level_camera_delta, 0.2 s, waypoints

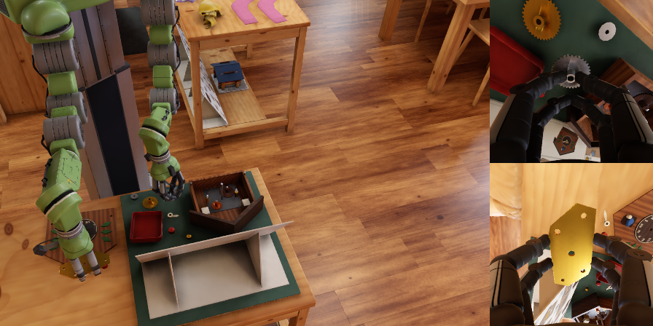R -383 1057 647, 0 100 0, -54 0 84, 51, tips 19 -33 146, 18 34 146, -18 34 146, -18 -34 146. L -208 1194 1003, 15 98 -13, 69 -1 73, 8, tips 18 11 147, 18 -13 146, -18 -6 145, -18 5 145. Base. Camera 1277, 2 72 69, 100 -3 0

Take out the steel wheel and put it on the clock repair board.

R500499500500500500485t500516496i500475493m500476493r500524493 L499535500499500501492t500489495i501516493m500512494r500488494 B500500500
